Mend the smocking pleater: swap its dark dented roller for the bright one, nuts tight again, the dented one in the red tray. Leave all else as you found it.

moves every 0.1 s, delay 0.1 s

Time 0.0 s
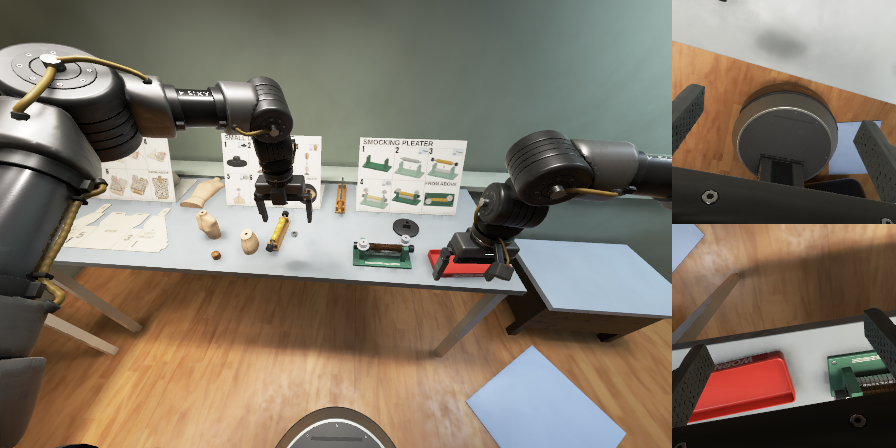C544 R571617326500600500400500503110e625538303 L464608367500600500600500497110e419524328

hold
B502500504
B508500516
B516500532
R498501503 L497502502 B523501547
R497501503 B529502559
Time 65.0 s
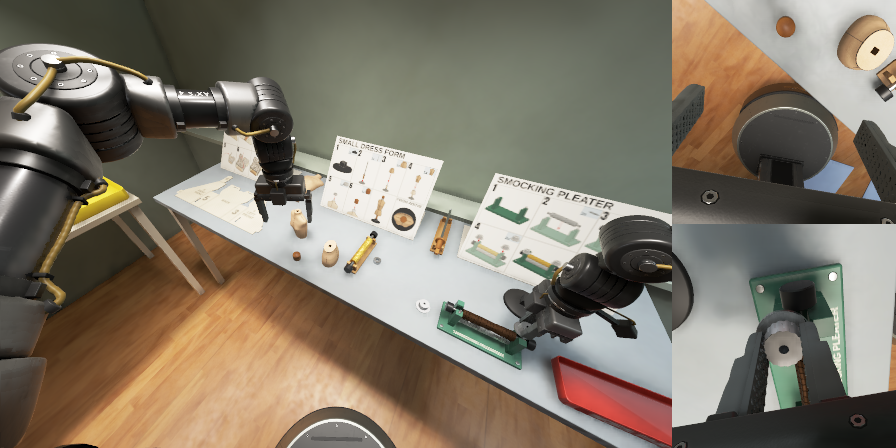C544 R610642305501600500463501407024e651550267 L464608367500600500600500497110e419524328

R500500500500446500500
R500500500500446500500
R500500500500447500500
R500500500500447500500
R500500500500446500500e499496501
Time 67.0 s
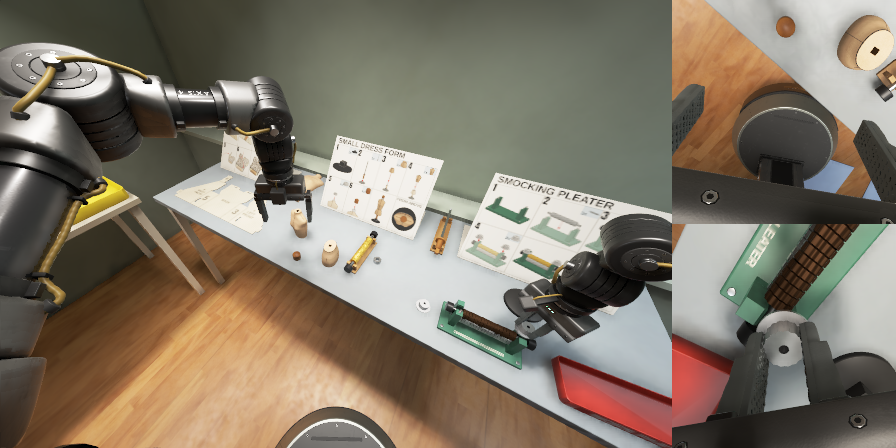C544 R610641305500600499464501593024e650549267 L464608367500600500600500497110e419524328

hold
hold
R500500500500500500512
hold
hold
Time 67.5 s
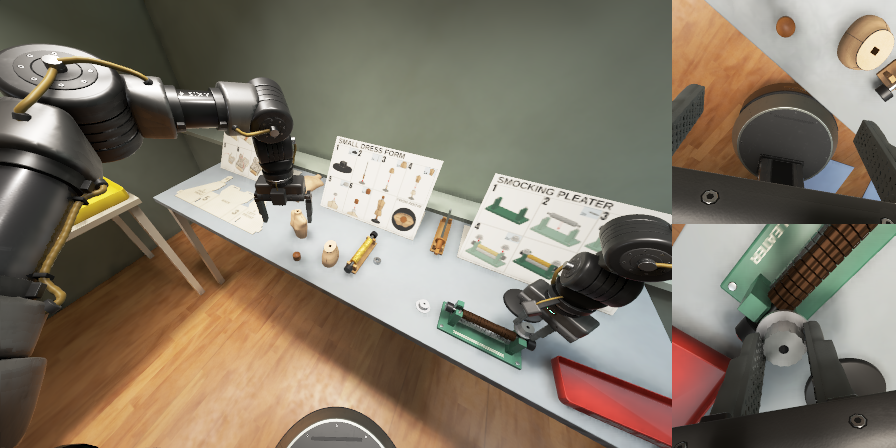C544 R610642305500600499459501591036e650549267 L464608367500600500600500497110e419524328

hold
R499500500500512500500
R499500500500532500500
R500500500500547500500
R500500500500553500500
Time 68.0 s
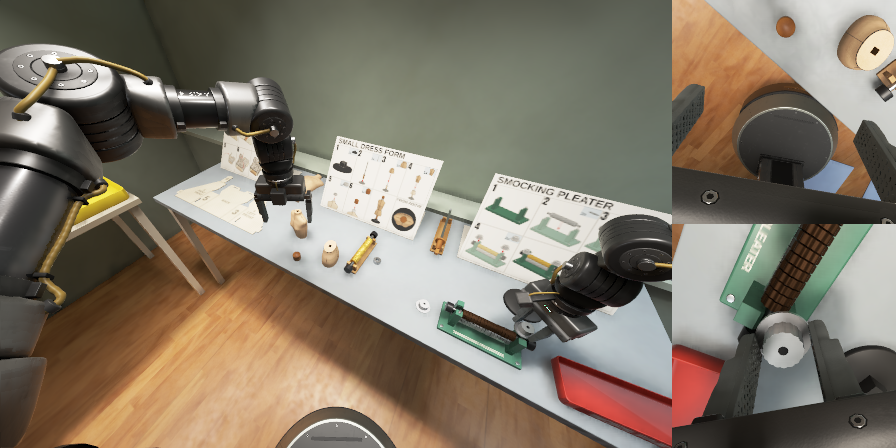C544 R610642305500600499489501599036e650549267 L464608367500600500600500497110e419524328

R500499500500553500500e501499498
R500500499500553500500
R500500500501553500500
R500500500500554500500
R500499500500553500500e500498500
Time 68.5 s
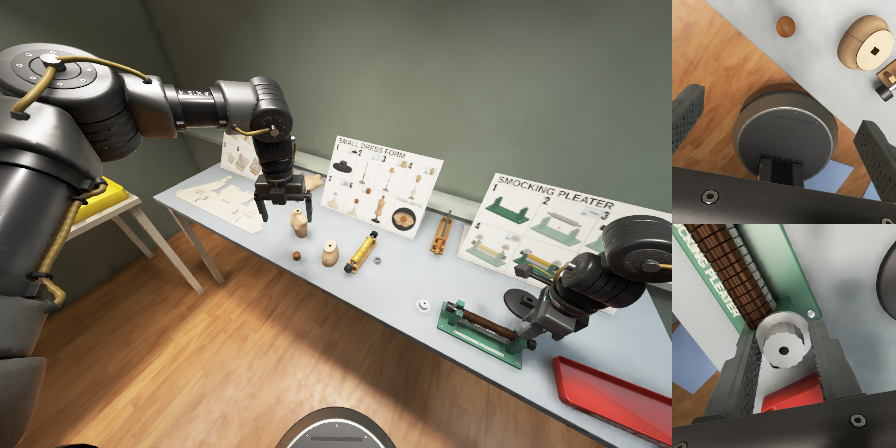C544 R610641305499600501576500565036e651550266 L464607367500600500600500497110e419524328

R500500499500553500500
R500500500500553500500
R500500500500553500500
R500500500500553500500e499497502
R500500500500554500500
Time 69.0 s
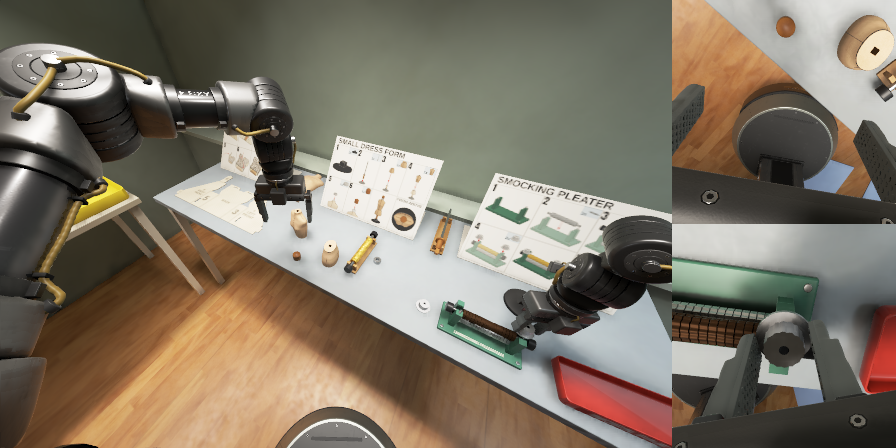C544 R610642305500600501596501473036e651550266 L464608367500600500600500497110e419524328

R500499500500553500500
R500500500500553500500
R500500500499553500500
R500500500499553500500e499497503
R500500499500554500500
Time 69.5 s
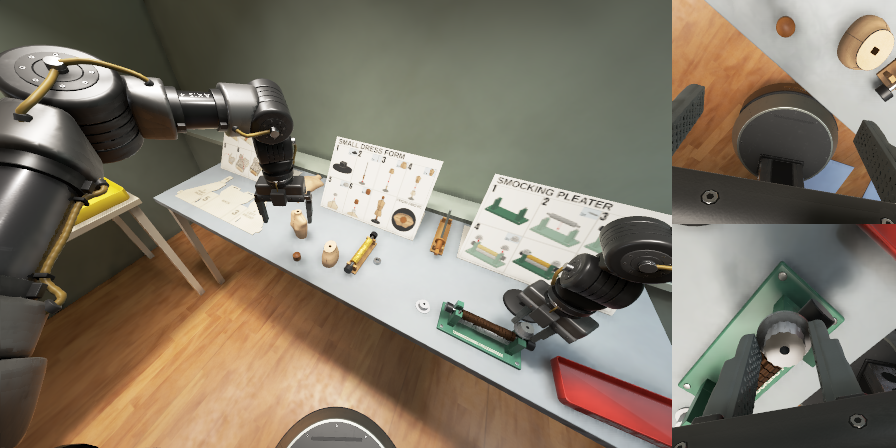C544 R610642305500600500531500405036e651551266 L464608367500600500600500497110e419524328

R500499500500553500500
R500500499500541500500
R500500500500521500500
hold
hold
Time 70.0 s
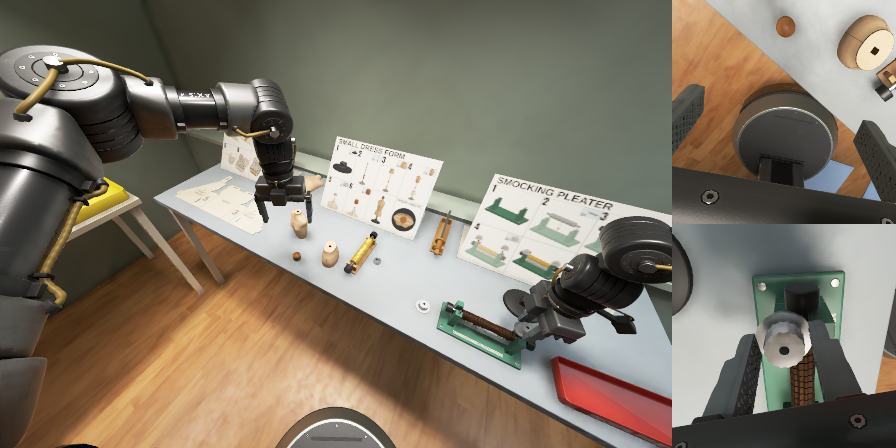C544 R610642305500600500464500407036e651551266 L464608367500600500600500497110e419524328

R499500500500499500464
hold
hold
hold
R500499500500488500500
